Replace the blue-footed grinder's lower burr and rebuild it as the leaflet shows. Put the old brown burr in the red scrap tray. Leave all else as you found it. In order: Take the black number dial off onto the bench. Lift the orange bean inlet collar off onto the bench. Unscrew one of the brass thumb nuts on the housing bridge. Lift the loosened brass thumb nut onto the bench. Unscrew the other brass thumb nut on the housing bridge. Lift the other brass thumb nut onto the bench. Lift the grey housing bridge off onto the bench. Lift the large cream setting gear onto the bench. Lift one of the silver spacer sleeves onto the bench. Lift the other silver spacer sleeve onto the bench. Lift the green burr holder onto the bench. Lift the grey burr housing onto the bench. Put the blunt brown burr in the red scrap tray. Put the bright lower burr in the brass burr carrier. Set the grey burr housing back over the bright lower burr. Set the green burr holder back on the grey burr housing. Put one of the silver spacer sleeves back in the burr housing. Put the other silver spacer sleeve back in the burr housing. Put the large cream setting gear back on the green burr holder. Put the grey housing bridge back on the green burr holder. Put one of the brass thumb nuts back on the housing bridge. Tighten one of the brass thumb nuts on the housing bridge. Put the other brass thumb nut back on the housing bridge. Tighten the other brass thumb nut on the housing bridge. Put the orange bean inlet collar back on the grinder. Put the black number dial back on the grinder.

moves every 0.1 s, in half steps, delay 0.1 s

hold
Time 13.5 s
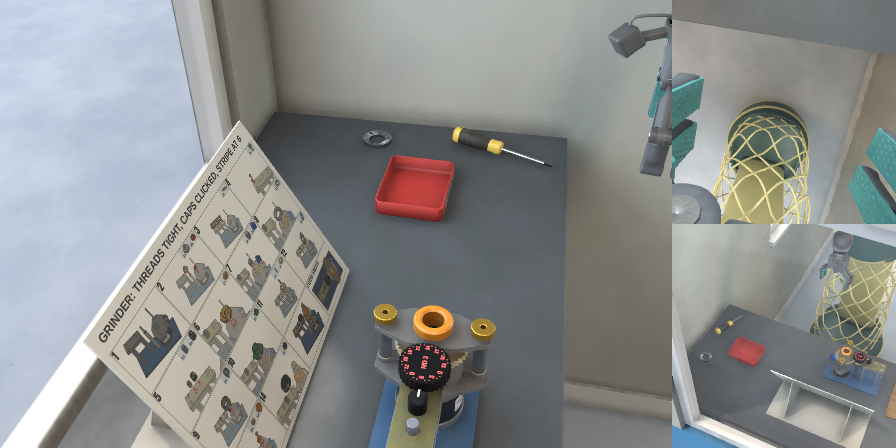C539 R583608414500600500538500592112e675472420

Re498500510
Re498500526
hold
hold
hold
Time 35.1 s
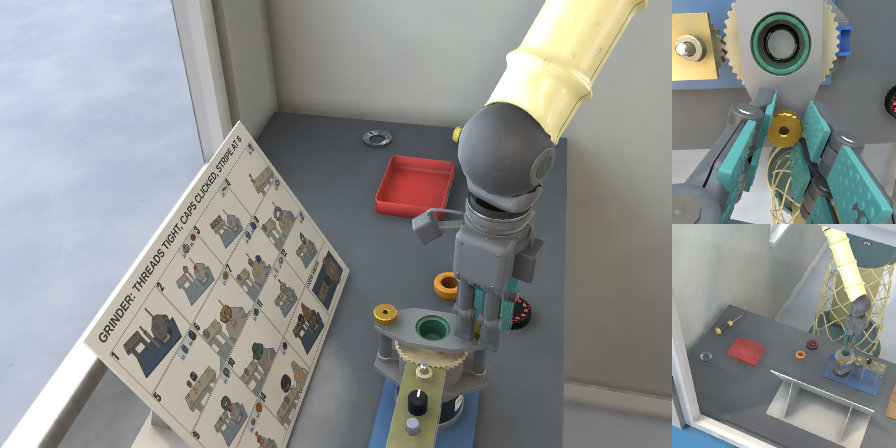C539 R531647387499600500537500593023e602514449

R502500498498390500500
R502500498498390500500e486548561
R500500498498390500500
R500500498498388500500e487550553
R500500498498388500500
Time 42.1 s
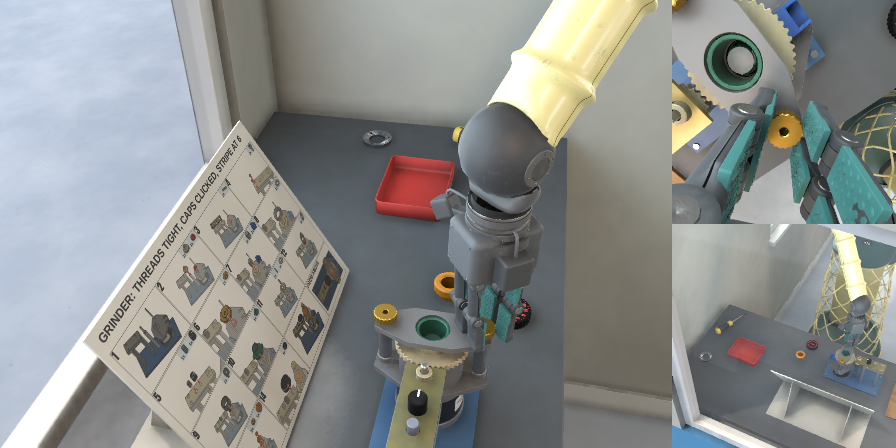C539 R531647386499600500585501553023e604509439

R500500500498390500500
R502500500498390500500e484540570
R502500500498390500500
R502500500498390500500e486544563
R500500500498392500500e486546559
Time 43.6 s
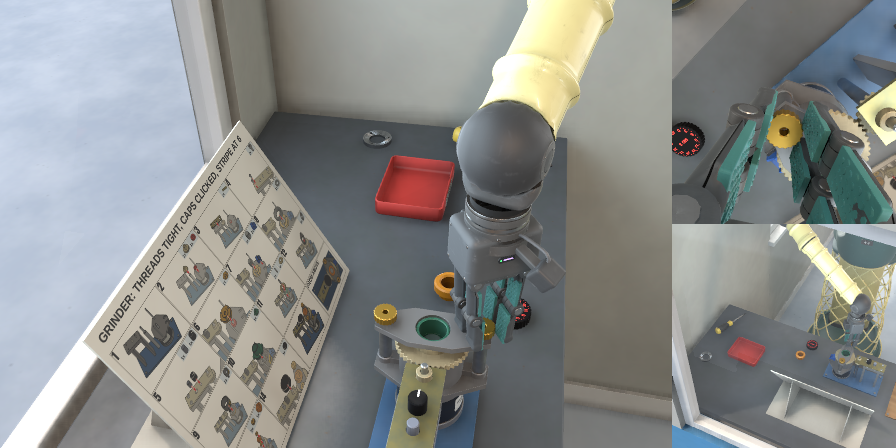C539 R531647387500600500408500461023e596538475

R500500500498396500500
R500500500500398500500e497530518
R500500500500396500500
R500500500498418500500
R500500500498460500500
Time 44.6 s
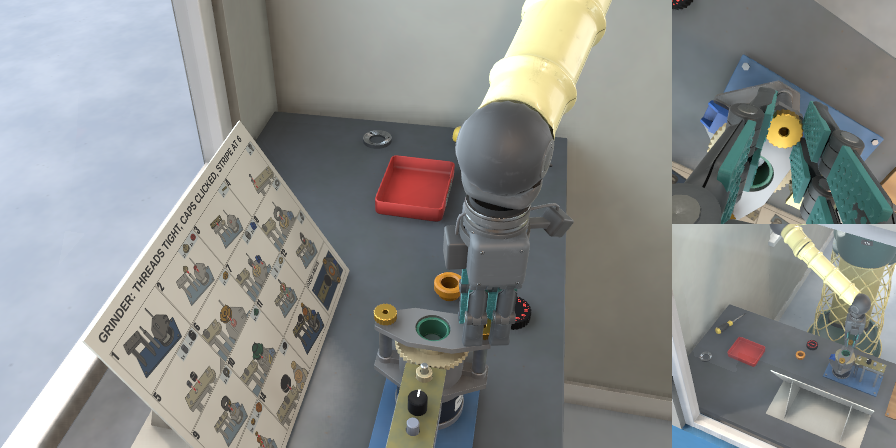C539 R531647387500600500499500400035e595547480

hold
R502498500500508500500e501504506
R502498500500544500500e502494500
R500500498500584500500
R500500498500602500500e503472484
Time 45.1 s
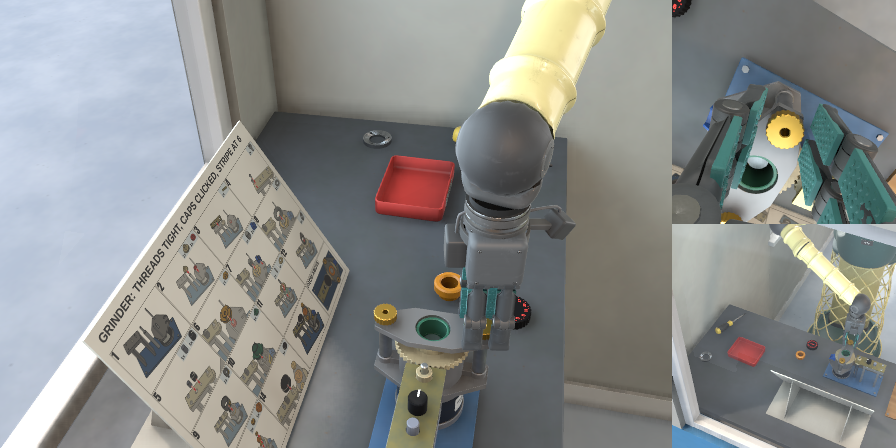C539 R531647387500600499477499403037e596545479

R500498498500604500500
R502500500500606500500e505472485
R500498500500606500500
R500500500500604500500e503472480
R498498498500604500500
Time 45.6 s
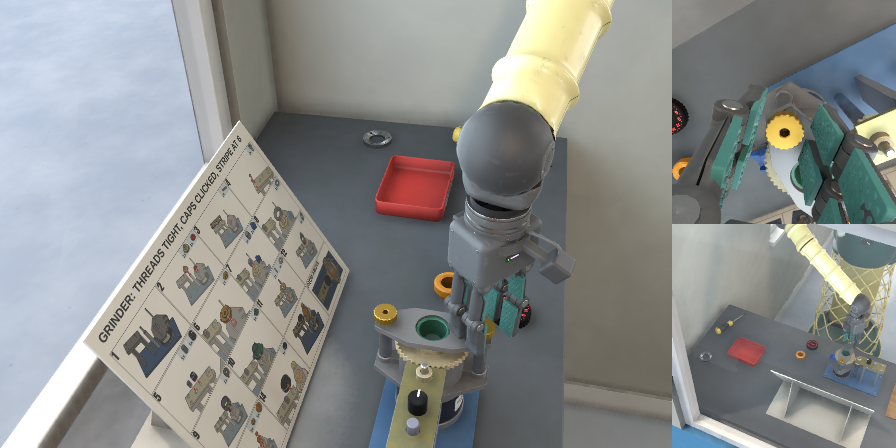C539 R531647387500600499406499465037e597537474

R502500498500606498500e504468474
R502498500500608500500
R500500500500608500500e507462469
R500498500500610500500e507464467
R500500500500610498500
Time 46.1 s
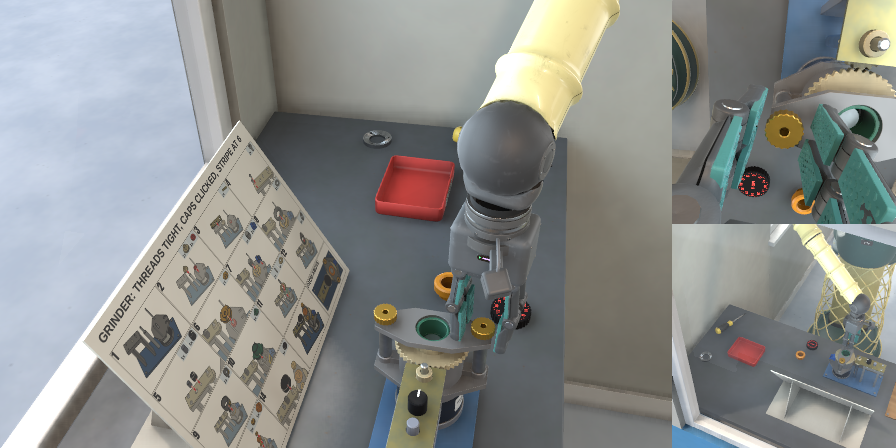C539 R531647387500600499421500561037e598528466

R500498500500610498500e509460457
R500498498500610500500
R500498498502610500500e510460451
R502498500500610500500
R500500500500610500500
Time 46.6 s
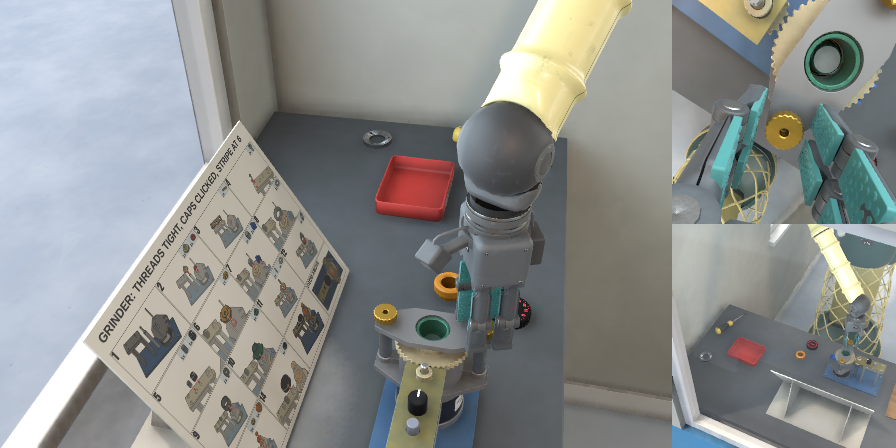C539 R531647386500600499512501599037e601516453

R500500500500608498500e514464437
R500498498500610498500e514468439
R500498500500610500500
R500498502502610500500e518468430
R502500500502610500500
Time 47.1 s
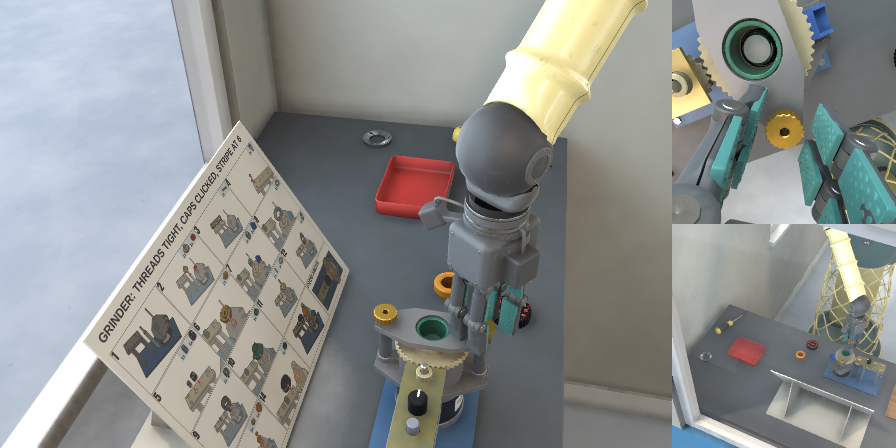C539 R531647386500600499586501550037e604509439

R500500498500610500500
R500500498500608500500e518482430
R500498500500608500500
R502500502500608500500
R502498500500610500500e520492424
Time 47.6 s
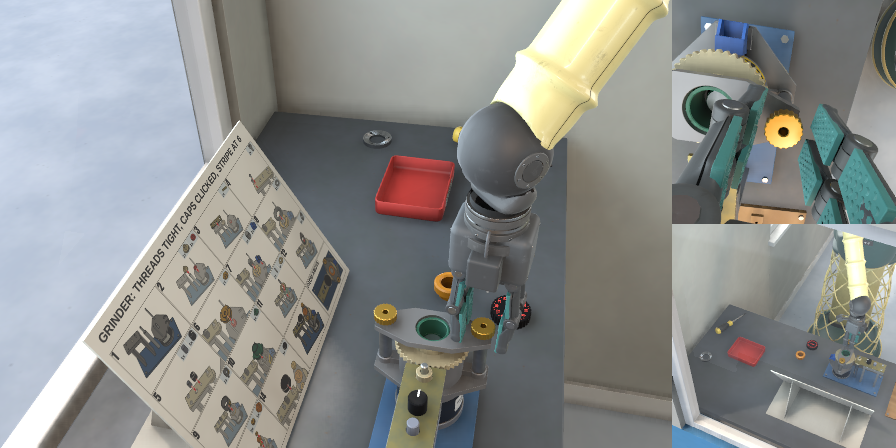C539 R531647386500600499588500452037e609503419

R500498498500582500500
R500500500500536500500
hold
R500500502500498500463
hold
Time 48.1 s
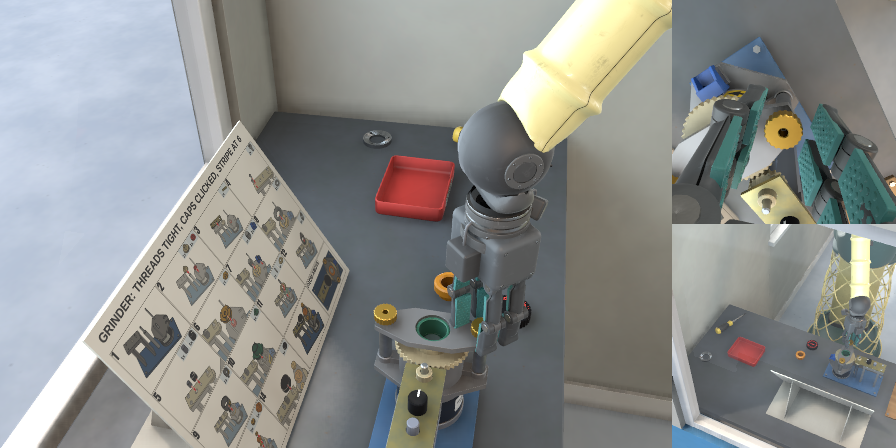C539 R531647387500600499547499412037e612502408

hold
hold
hold
R502500500500472500500
R502500500500428500500e486504550
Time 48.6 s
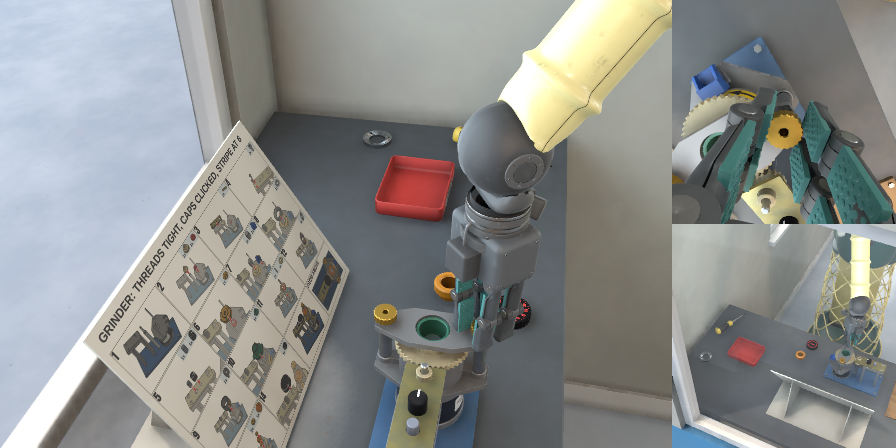C539 R531647386500600499550499413023e612502409

R502500500500398500500
R502500500500390500500e479512580
R502500500500390500500
R502500500500390500500e478520584
R502500500498390500500
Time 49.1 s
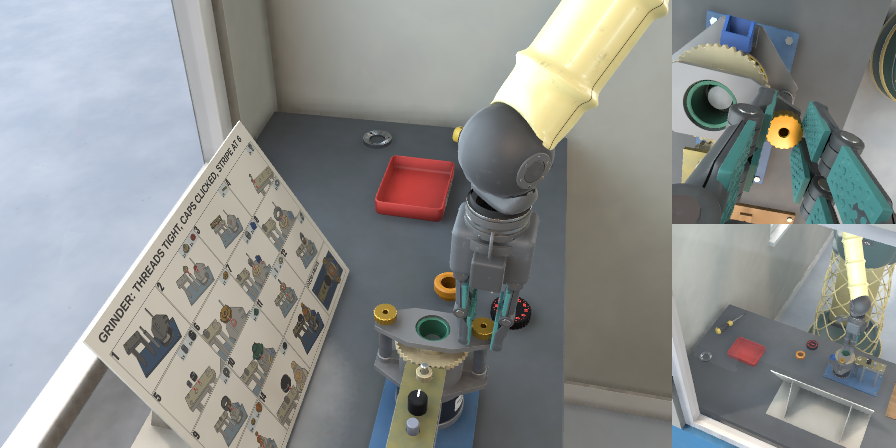C539 R531647386499600500599501490023e607505428

R502500500498390498500
R500500500498390498500e481534578
R500500500498392500500
R500500500498390500500e482540574
R502500500500390500500
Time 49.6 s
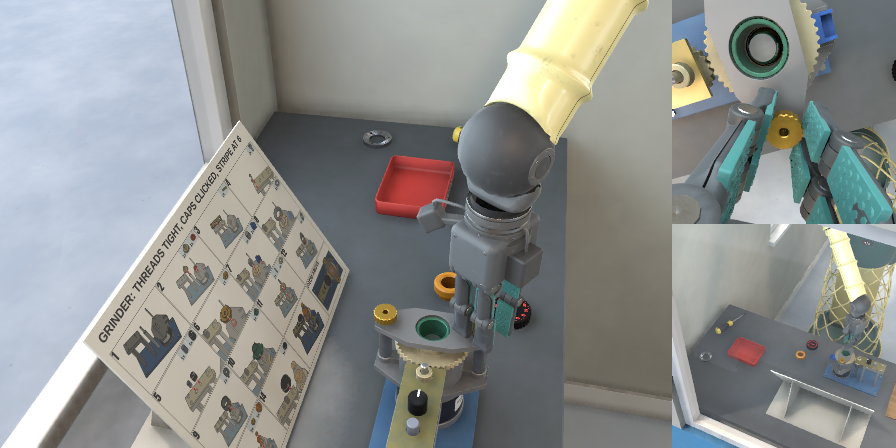C539 R531647387499600500568501573023e603511444

R500500500498392500500e483544566
R500500498498392498500
R500500500500390500500e487548557
R500500500498390500500
R500500500498390500500e490544549
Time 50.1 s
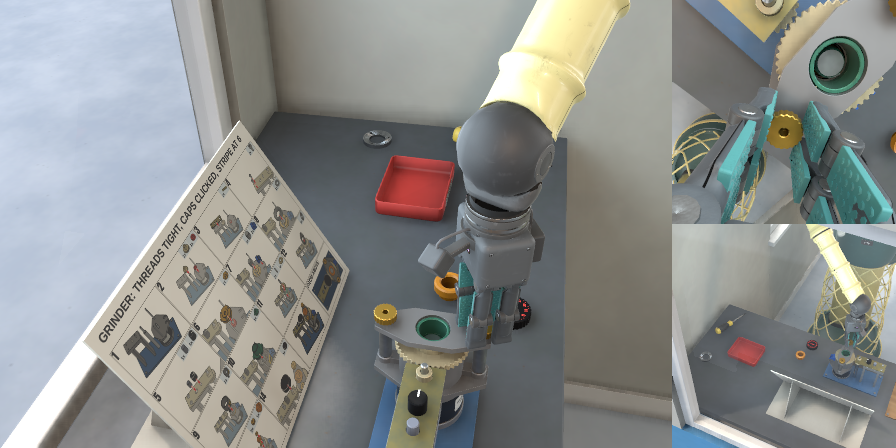C539 R531647387500600500462500593023e599524463

R500500500498390500500
R500500498498392500500e492542539
R500502498500390500500
R500502500498392500500e493542533
R500502500498394500500e495542534
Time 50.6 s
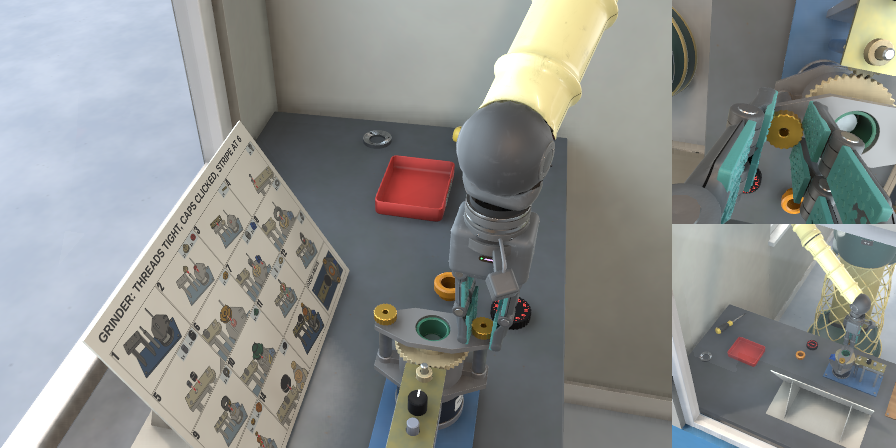C539 R531647387500600500403500525023e597532470

R500502500500394500500
R500502500500396500500e496534524
R500502498500396500500
R500502500500396500500e497532520
R500502500498396500500
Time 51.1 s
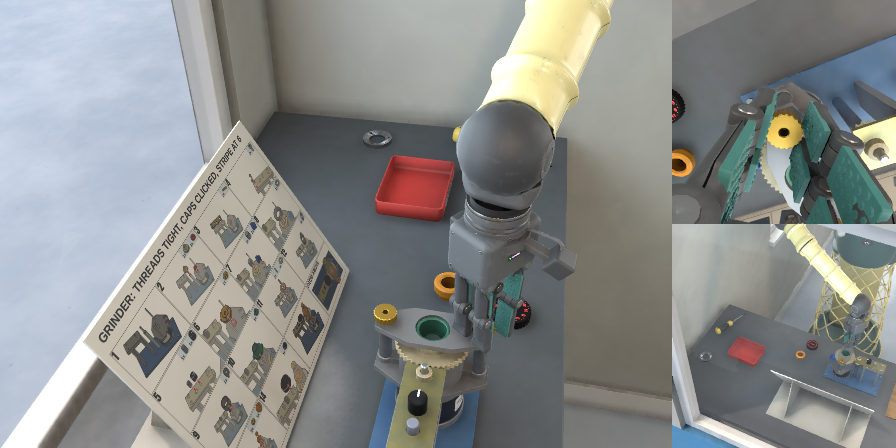C539 R531647387500600500432500426023e596544478

R500502500500394500500e497530518
R500502500500408500500
R500502500498448500500
hold
hold
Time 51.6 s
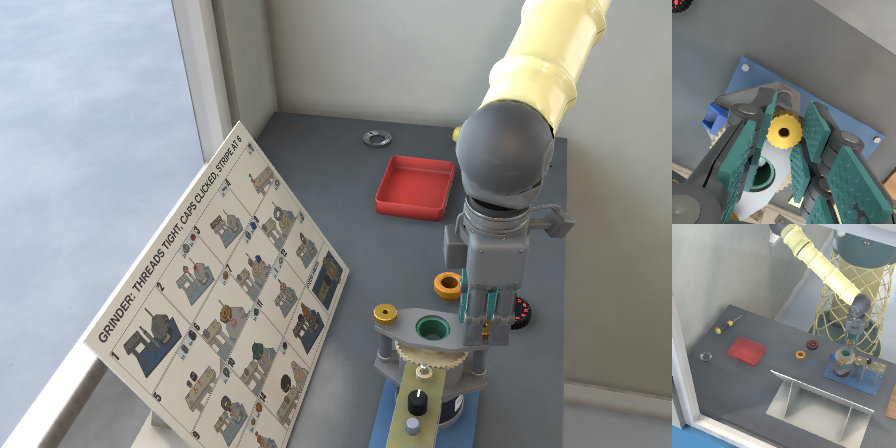C539 R531647387500600499499499400023e595548480

R500502498500502500514
hold
hold
hold
hold
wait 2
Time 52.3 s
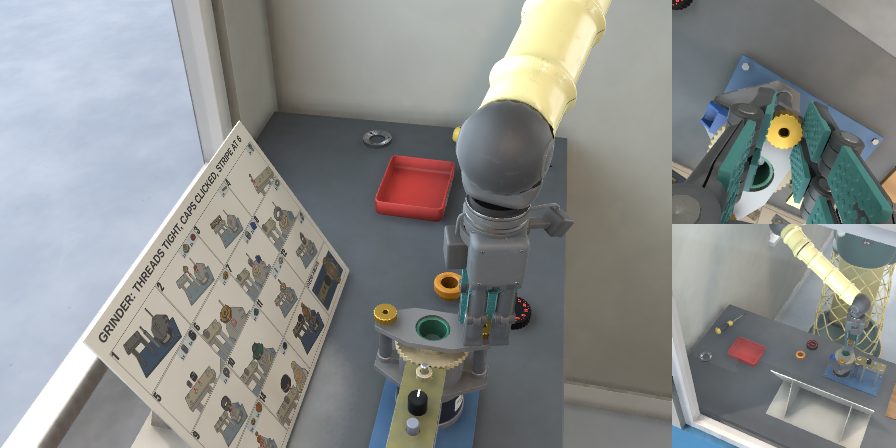C539 R531647387500600499498499400036e595548480

hold
hold
R500498500500530500500e502496500
R500500500500572500500
R502500500500596500500e502476488
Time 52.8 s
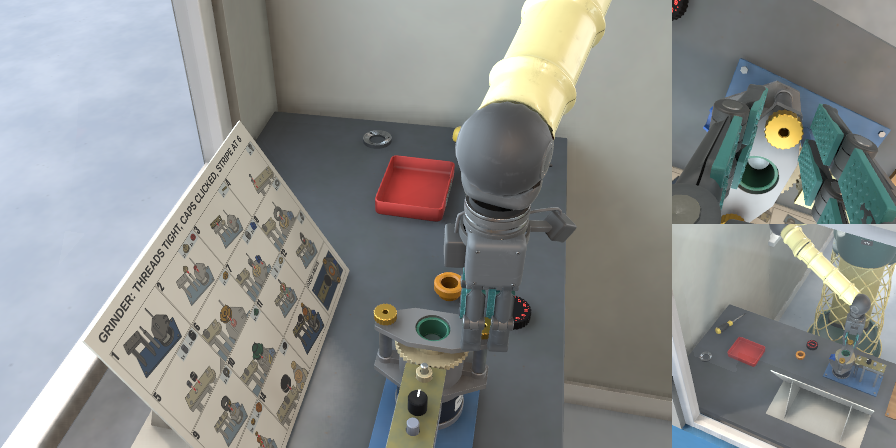C539 R531647387500600499473499404037e595547479

R502498498500604500500
R500498498500604500500e503474484
R500500500500604500500
R500498500500604500500e505472483
R500498500500608498500
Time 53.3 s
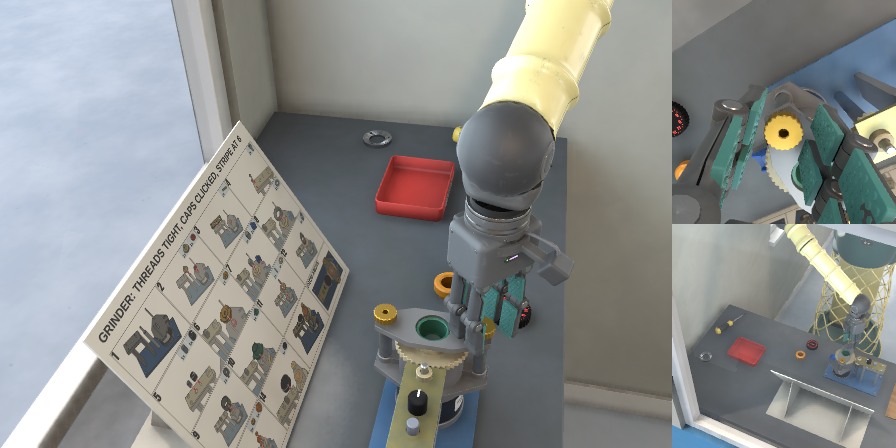C539 R531647387499600499405499469037e596539475

R500500500500608498500e504468476
R500498500500608500500
R502500498500608500500e507462471
R502498498500608500500
R500498500500608500500e508464465
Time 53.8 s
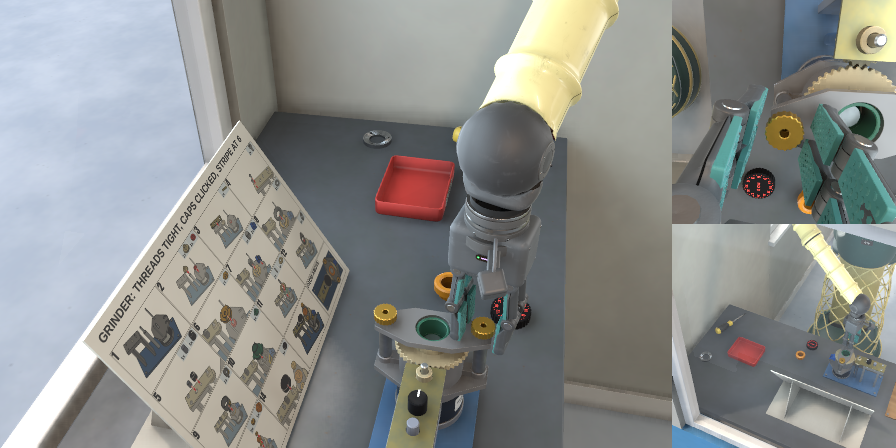C539 R531647387500600499423500564037e598529467

R500498500500610498500
R500500500500610498500e507462457
R500498500502610500500e510460453
R502500500502608500500
R500500500500608500500
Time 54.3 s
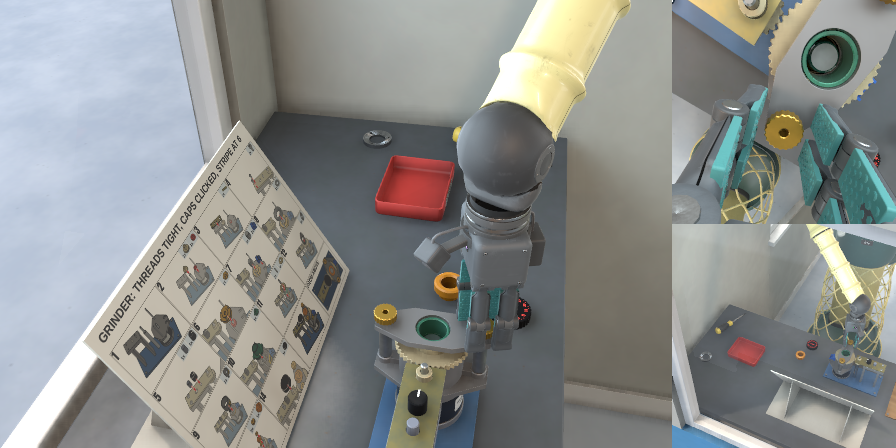C539 R531647387500600500515500599037e601518455

R500498500500610500500e513462445
R500498498500610500500
R500500500500608500500
R500500500500608500500e515470434
R500498498500608500500
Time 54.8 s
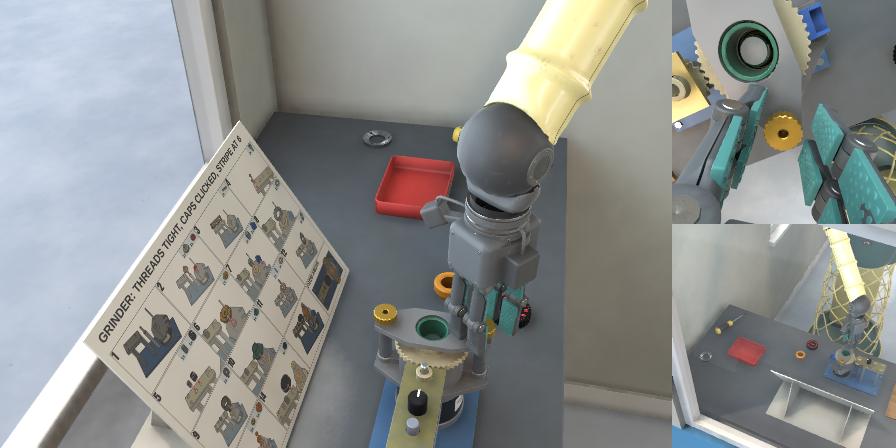C539 R531647387500600499592501538037e604508438

R502498500500608500500e518476430
R502498500500610500500
R500500500500608500500e518482428
R500500500500606498500
R500500500500608498500e518490426
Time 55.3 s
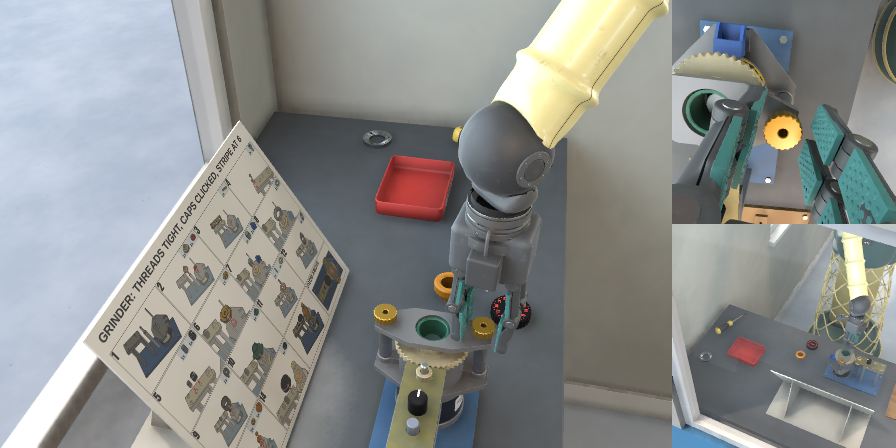C539 R532647386500600499581499441037e609503419

R500498500502588500500
R500498500502544500500
hold
hold
R500500500500498500463
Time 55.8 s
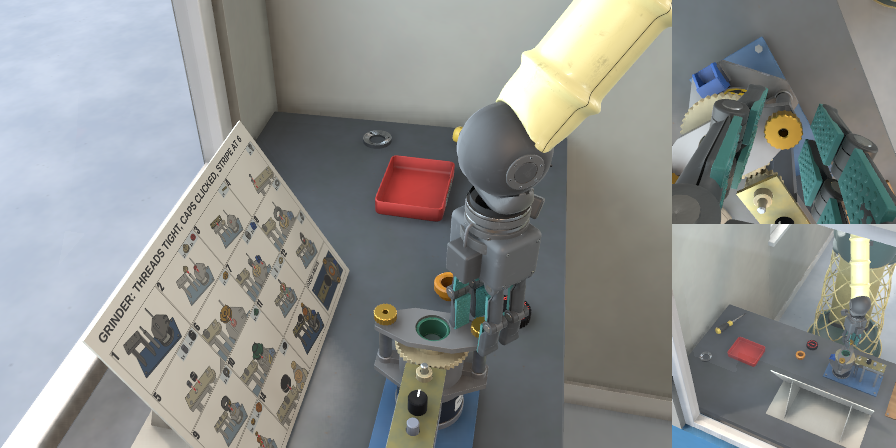C539 R531647387500600499551499414037e611502410

hold
hold
hold
R502500500498480500500
R502500500500438500500e488502551
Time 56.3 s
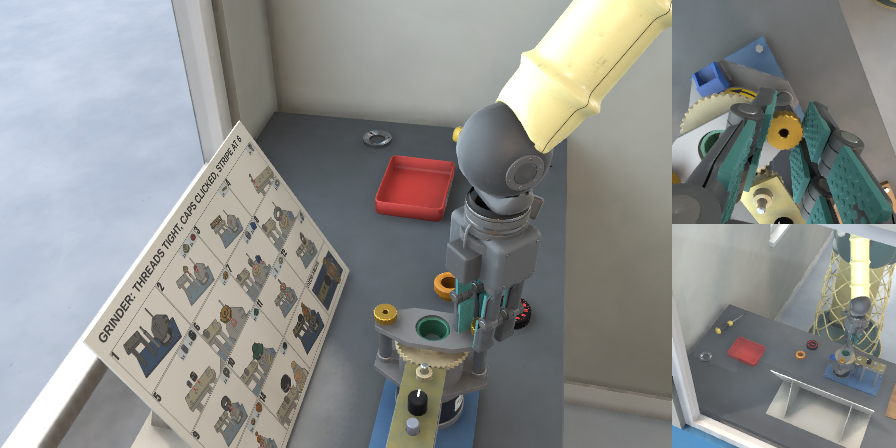C539 R531647386500600499556500417023e611502411

R502500500500404500500
R502500500498392500500
R502500500498390500500e480518584
R502500500498390500500
R502500500498388500500e478526584
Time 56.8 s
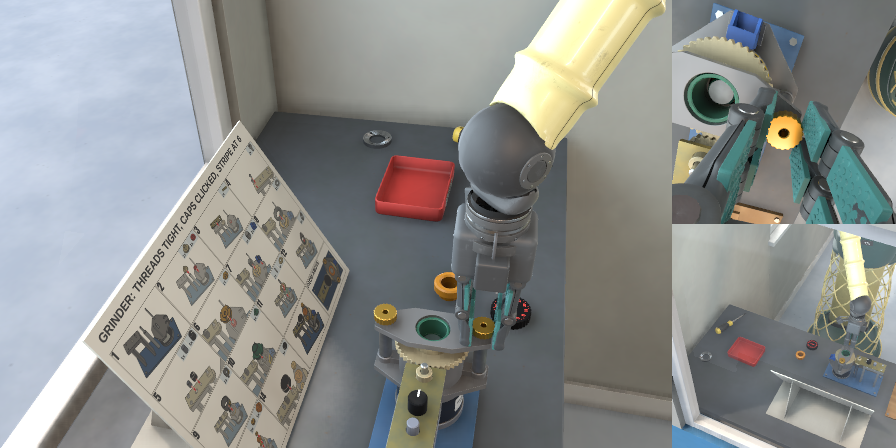C539 R531647386499600500600501499023e607505430

R502500500498390498500
R500500500498392498500e479536578
R502500500498392500500
R502500500498392500500e482540572
R500500500500390500500
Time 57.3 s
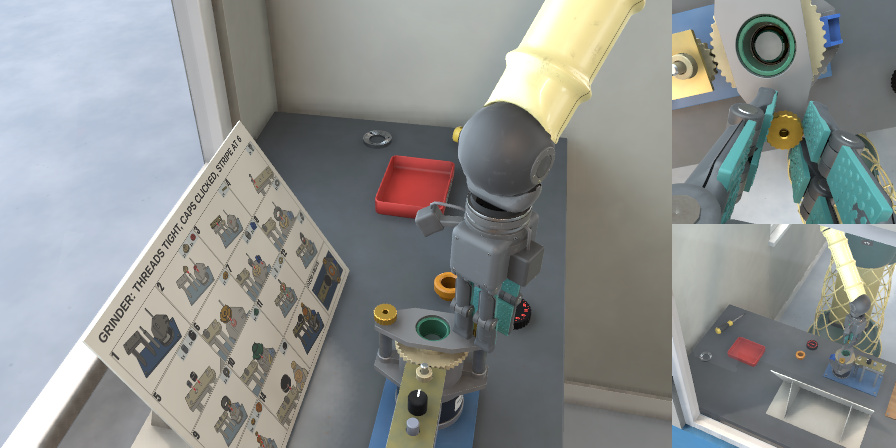C539 R531647387499600500553501585023e602514449

R500500500500390500500e483546564
R500500500500390500500
R500500500500392500500e487546553
R500500500500390500500
R500500500500390500500e491542543
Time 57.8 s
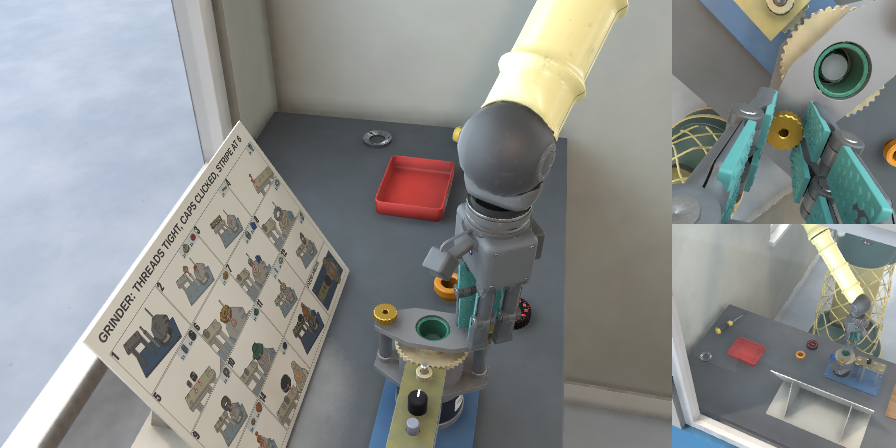C539 R531647387499600500465500594023e599523461

R500500500500390500500
R500500500500392500500e492542537
R500500500500392500500
R500500500500392500500e493540529
R500500500500390500500
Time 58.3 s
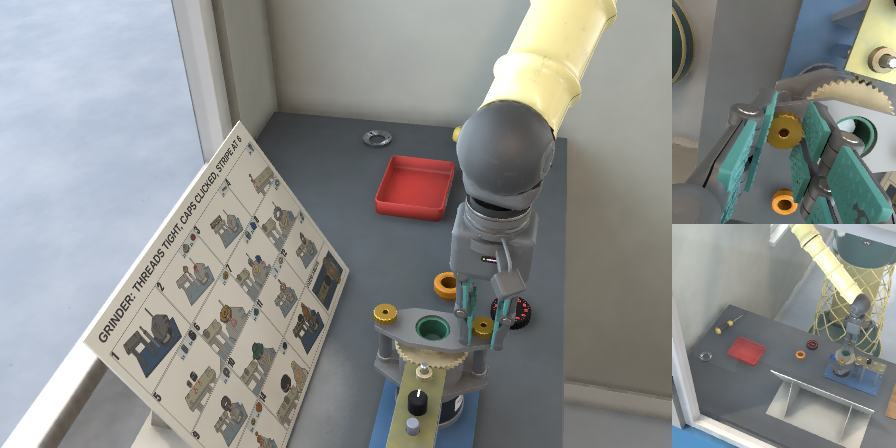C539 R531647387500600500400500508023e597536473

R500500500500392500500e494538525
R500500500500396500500
R500500500500396500500e497530520
R500500500500396500500
R500500500500396500500e497530518
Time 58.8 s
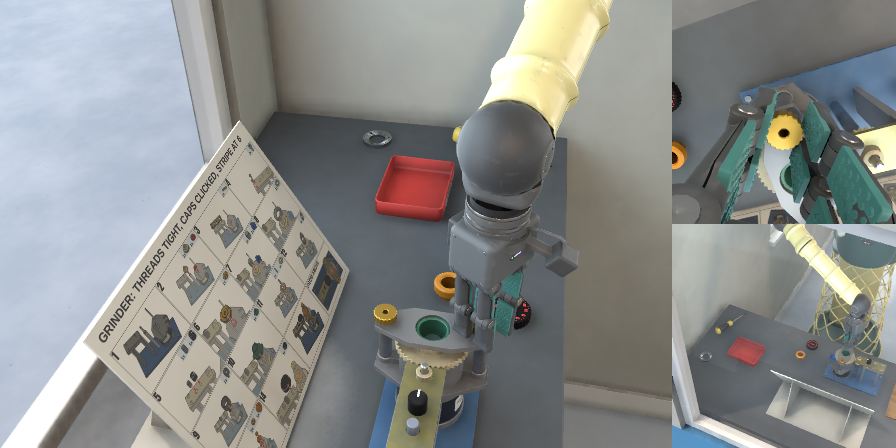C539 R531647387500600500439500421023e596544478

R500500500500396500500
R500500500500406500500e498526514
R500500500500444500500
R500500500500482500500
hold
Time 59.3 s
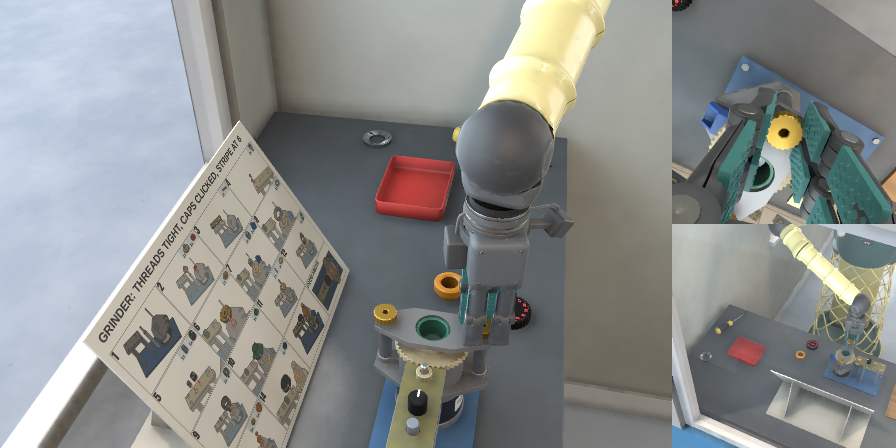C539 R531647387500600500498500400023e595549481

R500500500500500500500
hold
R500500500500500500514
hold
hold
hold
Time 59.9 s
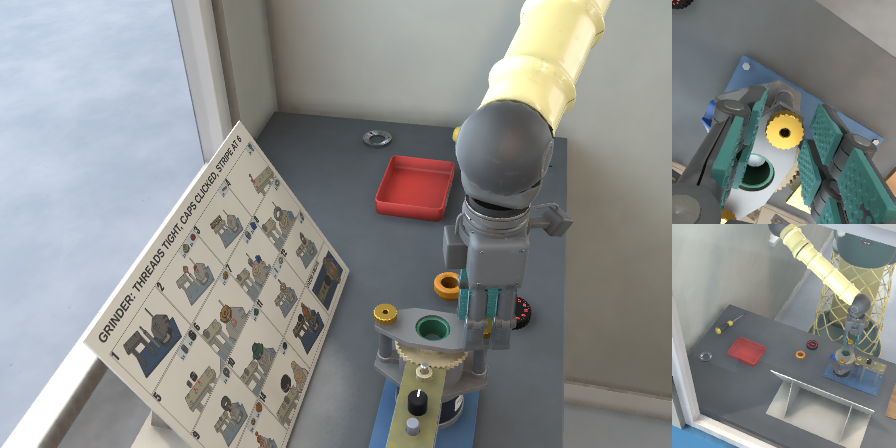C539 R531647387500600500499500400037e595549481

R502500498500510500500
R500500498500548500500
R500500498500586500500e502480490
R500500498500602500500
R502500500500604500500e504472487
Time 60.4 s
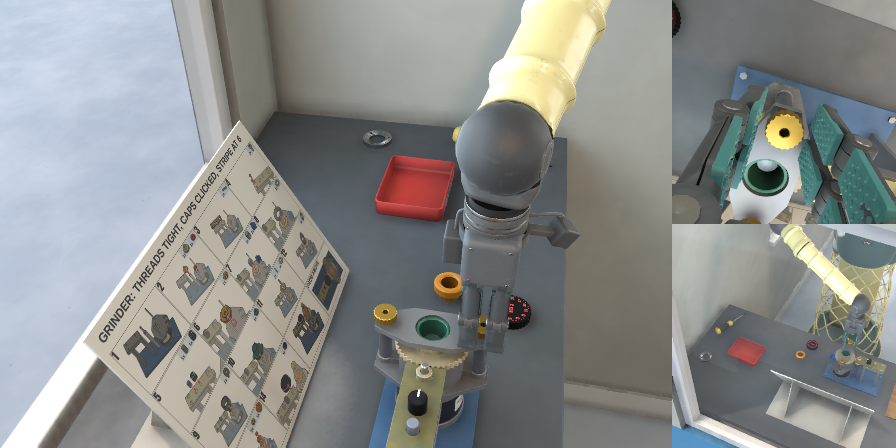C539 R531647387500600499456499410037e596545479

R500498500500604500500
R500500500500604500500e503476484
R500498498500604500500
R502500498500604498500e504470478
R500498500500606500500
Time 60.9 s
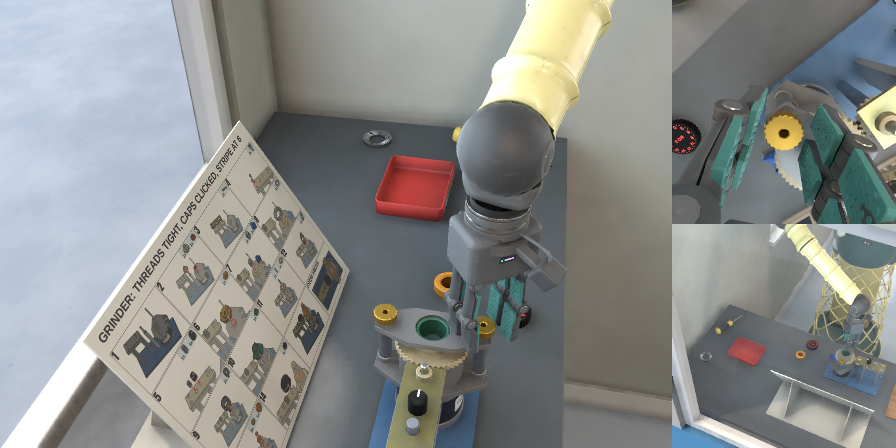C539 R531647387500600499401500486037e597537474

R500498500500608500500e506466475
R500498498500608500500
R500500500500608498500e505464466
R500498500500608498500e507462467
R502500500500608500500e508462463
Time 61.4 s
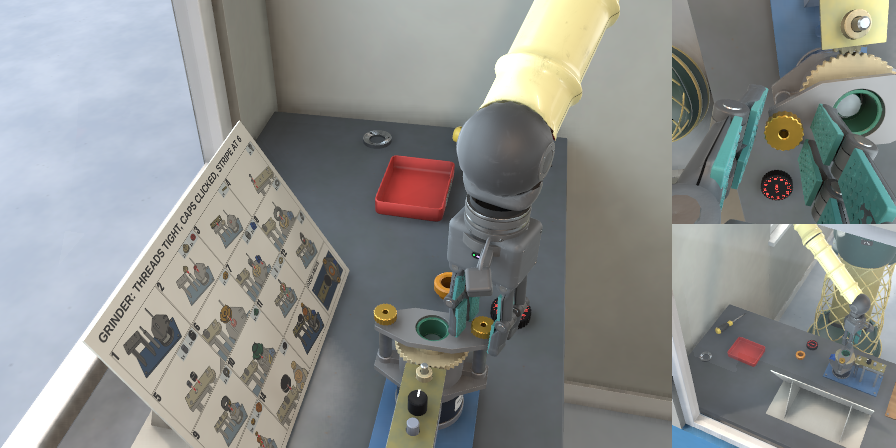C539 R531647387500600499436501577037e598527465

R500498500502608500500
R500498500500608500500e510460453
R500498498500610500500
R502500500500610498500e513462447
R500500500500610498500e513464445
